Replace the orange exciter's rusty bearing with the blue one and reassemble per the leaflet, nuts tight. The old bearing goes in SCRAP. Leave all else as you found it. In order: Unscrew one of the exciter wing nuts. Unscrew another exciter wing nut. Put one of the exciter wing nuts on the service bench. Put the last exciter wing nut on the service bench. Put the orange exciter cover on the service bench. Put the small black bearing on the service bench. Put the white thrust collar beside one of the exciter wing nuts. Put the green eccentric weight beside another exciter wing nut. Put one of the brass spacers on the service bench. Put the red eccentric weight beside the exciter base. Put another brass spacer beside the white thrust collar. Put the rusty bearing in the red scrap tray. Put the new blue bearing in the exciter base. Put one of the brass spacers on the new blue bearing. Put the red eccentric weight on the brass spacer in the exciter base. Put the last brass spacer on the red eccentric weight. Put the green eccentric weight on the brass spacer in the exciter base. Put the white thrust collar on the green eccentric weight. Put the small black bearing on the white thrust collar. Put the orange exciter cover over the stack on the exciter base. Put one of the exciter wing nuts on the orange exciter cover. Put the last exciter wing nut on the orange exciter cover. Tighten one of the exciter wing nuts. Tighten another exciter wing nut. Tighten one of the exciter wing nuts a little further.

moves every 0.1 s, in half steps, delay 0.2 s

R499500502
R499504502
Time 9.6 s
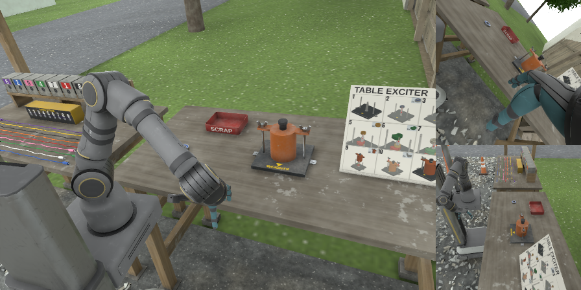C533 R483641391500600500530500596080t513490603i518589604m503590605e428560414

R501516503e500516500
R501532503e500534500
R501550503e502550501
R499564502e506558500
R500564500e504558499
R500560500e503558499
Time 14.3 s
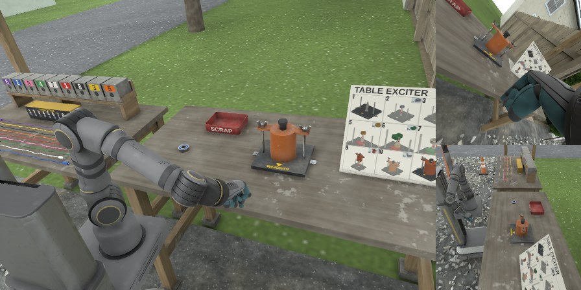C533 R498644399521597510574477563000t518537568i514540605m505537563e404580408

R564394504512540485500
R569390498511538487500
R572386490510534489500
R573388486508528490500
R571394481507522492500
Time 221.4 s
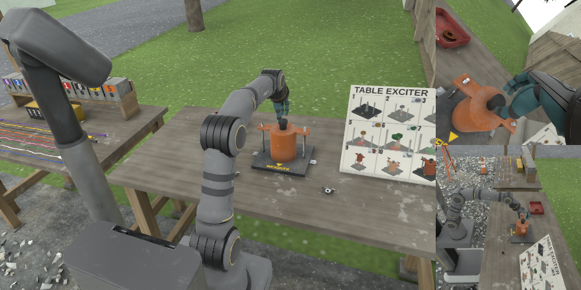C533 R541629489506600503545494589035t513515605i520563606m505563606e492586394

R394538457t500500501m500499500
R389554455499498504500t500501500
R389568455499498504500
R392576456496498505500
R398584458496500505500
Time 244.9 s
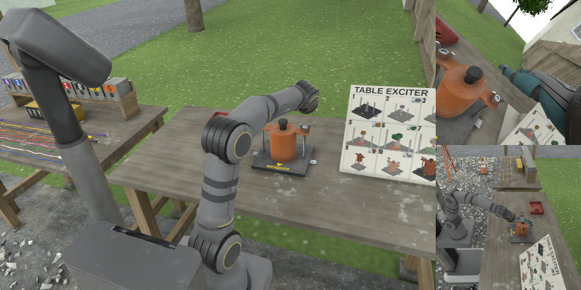C533 R558631475503598519542481589028t559576569i522615588m504620594e494583385

Rt494483510i491454522m499443512
Rt484472510i494436516m501420484
Rt475464501i498444505m502437461
Rt477469494m502471462
Rt484479495m501494481
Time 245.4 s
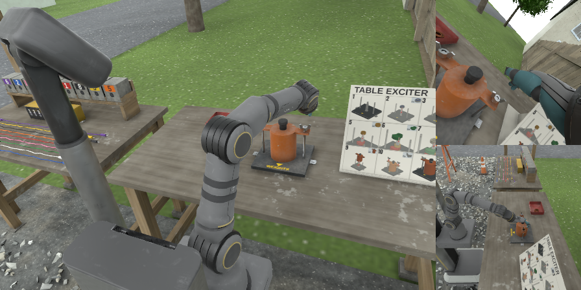C533 R558631475503598519542481589000t543569574i513575608m503565602e494583385

Rt491489499i501495499m500499493
Rt496498498
R505500510t498499499m500500499
R512502526t499499499
R519506541t499499499
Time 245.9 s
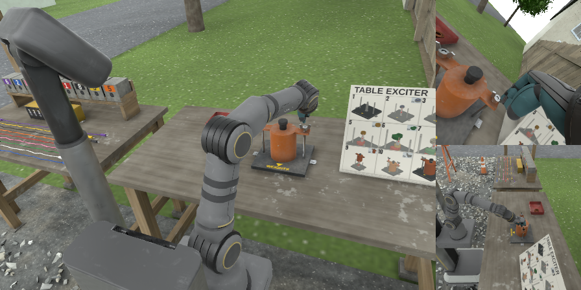C533 R558631475503598519542481589000t519538570i515541605m505536563e494583385

R526512552498500499500
R521522546
R514538531
R506544513
R503540503
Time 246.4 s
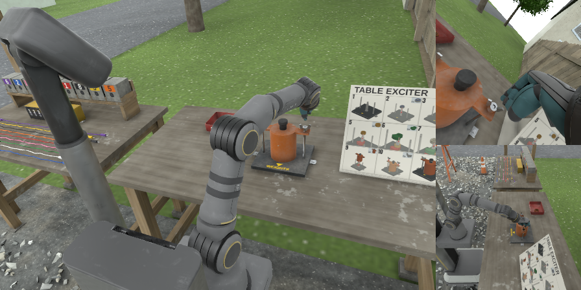C533 R561632483503598518542482589000t518537568i515540605m505536562e499587392

R506530496
R515516488
R517508476
R515502465
R504498461
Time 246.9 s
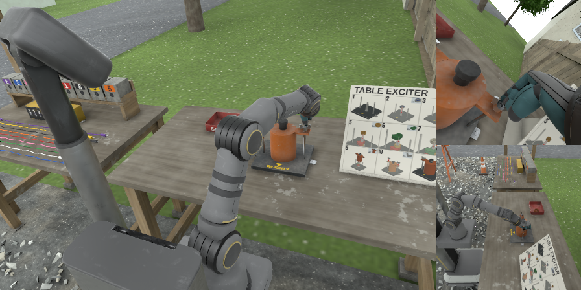C533 R562639484503598518542482589000t518537568i515540604m505536562e501588393

R489498460
R478500466
R466500477
R460500494i500497499
R458500510500500500500
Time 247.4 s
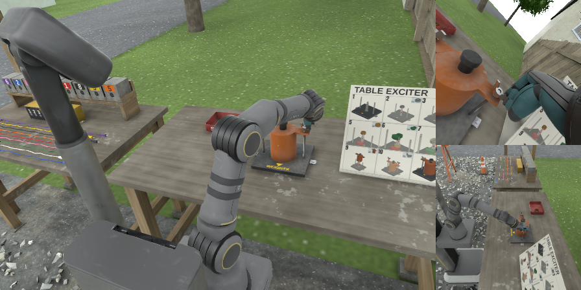C533 R562640476504598519542482589000t518537568i515542605m505536562e498585387

R465500526i500497499
R475500538
R493500542
R510500542
R526500533
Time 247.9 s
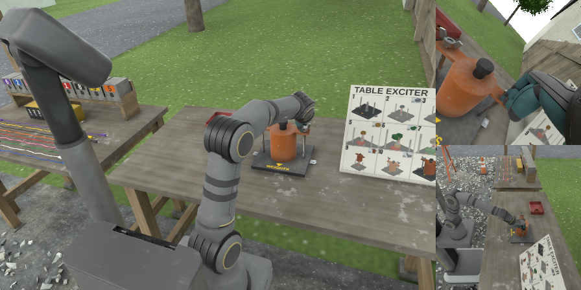C533 R556640478504598519542482589000t518537568i515538604m505536562e495584387

R539500523
R543502505
R543500488i499502501
R534500472i499503501
R521500461i499504501
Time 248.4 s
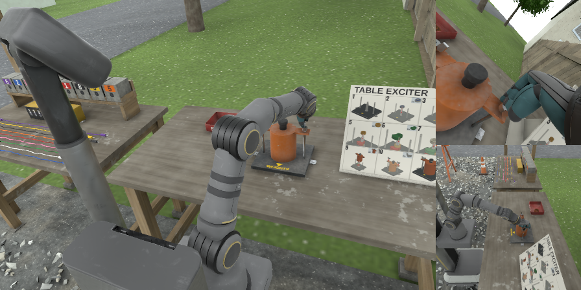C533 R560640485504598519542482589000t518537568i515537604m505536562e500587392

R506500455i499503501
R488500457
R474500467i499500500
R462500482i500498499
R458500499i500497499
